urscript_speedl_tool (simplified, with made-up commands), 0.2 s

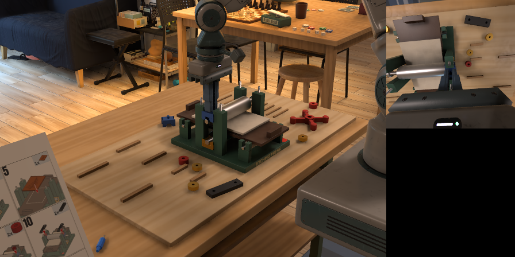R 37 463 1124, 1 100 -1, -67 0 -74, 7. Base. Camera 615, -1 42 91, 100 2 0

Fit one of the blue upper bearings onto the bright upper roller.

speedl(in_tool([0.000, 0.000, 0.009, 0.00, 0.00, 0.00]), a=5)
rq_move(255)
set_base([0.000, 0.000, 0.00])
